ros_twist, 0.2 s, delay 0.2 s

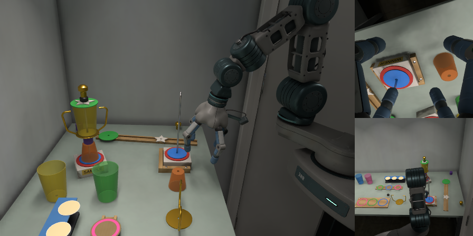R 416 -218 117, 17 -12 -98, 96 23 14, 103, tips 0 -69 157, 72 0 157, 0 53 157, -53 0 158. Base. Camera 746 456 553, -31 -86 -41, -95 31 5

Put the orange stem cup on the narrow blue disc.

twist: {linear: {x: 0.122, y: 0.074, z: -0.062}, angular: {x: -0.08, y: -0.13, z: -0.39}}
gripper: {position: 0.087}
thumb: {thumb_x: 0.000, thumb_y: 0.007, thumb_z: 0.000}
index: {index_x: -0.036, index_y: 0.000, index_z: 0.000}
middle: {middle_x: 0.000, middle_y: 0.000, middle_z: 0.000}
ring: {ring_x: 0.000, ring_y: 0.000, ring_z: 0.000}
cmd_vel: {linear: {x: 0.000, y: 0.000}, angular: {z: 0.00}}
